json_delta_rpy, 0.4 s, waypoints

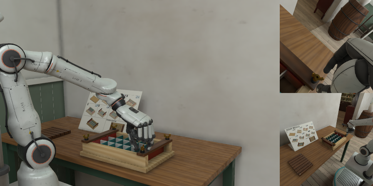R 414 -239 119, 4 -6 -100, 22 -97 6, 17, tips 21 39 176, 21 94 178, 9 62 103, -14 57 93, -30 55 83. Base. Camera -618 -958 558, 81 57 -16, 57 -82 -2

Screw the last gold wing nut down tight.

{"arm": {"position": {"x": -7.0, "y": -35.2, "z": 2.1}, "rotation": {"roll": 2.5, "pitch": 1.9, "yaw": 1.8}, "thumb": {"thumb_x": 0.0, "thumb_y": 0.5, "thumb_z": 0.0}, "index": {"index_x": 0.1, "index_y": -1.1, "index_z": 0.0}, "middle": {"middle_x": -1.0, "middle_y": 0.2, "middle_z": 2.5}, "ring": {"ring_x": -0.2, "ring_y": 0.2, "ring_z": 0.5}, "little": {"little_x": 0.4, "little_y": 0.0, "little_z": 0.1}}, "base": {"forward": 0.0, "left": -0.2, "turn_left": 0.0}}
